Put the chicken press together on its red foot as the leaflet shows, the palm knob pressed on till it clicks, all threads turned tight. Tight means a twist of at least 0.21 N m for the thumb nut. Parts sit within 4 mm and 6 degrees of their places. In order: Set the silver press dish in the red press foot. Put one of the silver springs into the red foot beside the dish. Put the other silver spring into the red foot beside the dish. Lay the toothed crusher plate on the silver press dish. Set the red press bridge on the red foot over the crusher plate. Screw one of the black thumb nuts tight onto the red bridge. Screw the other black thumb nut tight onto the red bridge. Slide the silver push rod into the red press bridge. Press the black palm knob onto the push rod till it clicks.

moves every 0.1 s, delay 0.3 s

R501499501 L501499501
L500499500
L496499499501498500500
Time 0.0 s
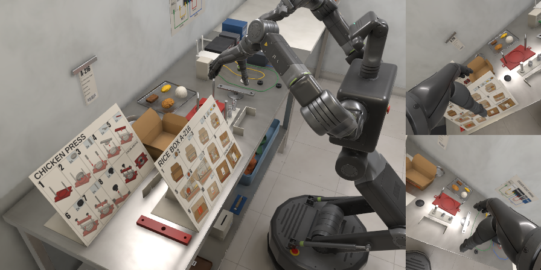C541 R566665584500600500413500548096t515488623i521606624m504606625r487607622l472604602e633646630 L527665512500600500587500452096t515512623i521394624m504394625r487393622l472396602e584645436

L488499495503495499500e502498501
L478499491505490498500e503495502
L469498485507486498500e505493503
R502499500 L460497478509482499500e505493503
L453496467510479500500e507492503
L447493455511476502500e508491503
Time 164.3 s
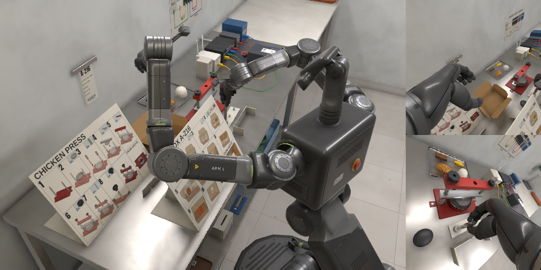C541 R529729568500600500468500595006t515535624i523555625m506557625r490540564l479540558e609676578 L468652502518591537565517426051t515486624i521421626m504421625r488420622l472419609e480673416

R501477501r500500497l500500498
R499461503m499493497r500500497l500500498
R497449507
R492442513r500501498l500501498
R488441518
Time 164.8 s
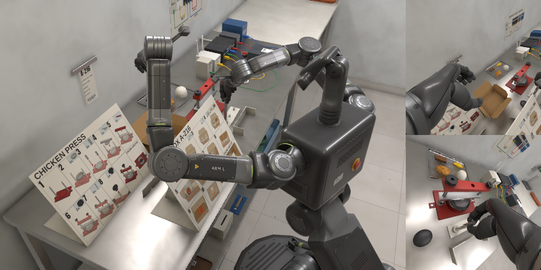C541 R529724569500600500468500595005t515535624i524554625m507557625r490540560l479540554e610674578 L468652503518591537565517426051t515486624i521421626m504421625r488420622l472419609e480673416

R483444523501500500500
R478447528r500501499l500501499
R472456533
R468465536501501501500
R467482534r499501499
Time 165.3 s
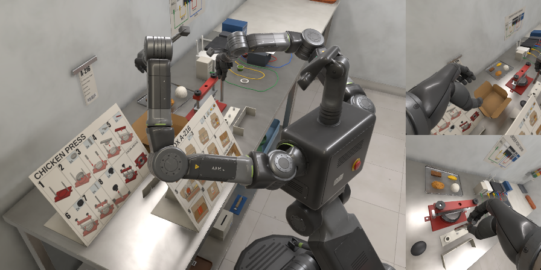C541 R523699576500600500468500595005t515535624i524554625m506556625r490541558l478541552e608664573 L468652502518591537565517426051t515486624i521421626m504421625r488420622l472419609e480673416

R471496529
R482507518
R493508508502500501500
hold
hold
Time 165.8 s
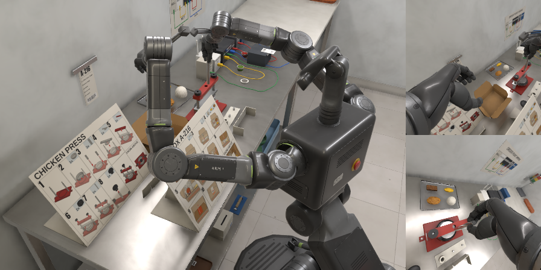C541 R508688591500600500468500595005t515535624i524554625m506556625r490542556l478541551e594661562 L468652502518591537565517426051t515486624i521421626m504421625r488420622l472419609e480673416

R502499500
hold
hold
hold
hold
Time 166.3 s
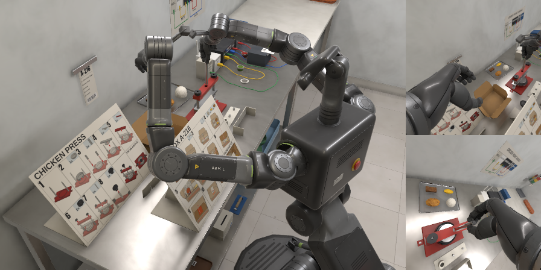C541 R507690593500600502468498595005t515535624i524554625m506556625r490542556l478541551e592662562 L469652502518591537565517426051t515486624i521421626m504421625r488420622l472419609e480672416

R502501499
R502503499
R501505499
R501505499
R501505499
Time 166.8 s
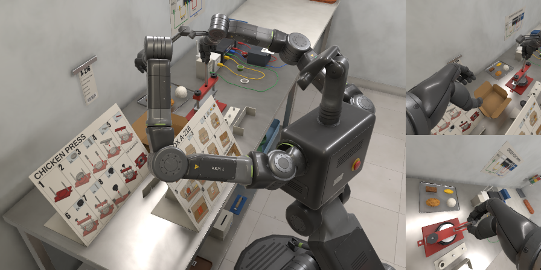C541 R507691592500600502468498595005t515535624i524554625m506556625r490542556l478541551e592663562 L468652502518591537565517426051t515486624i521421626m504421625r488420622l472419609e480673416

R502505499
hold
hold
hold
R502507501
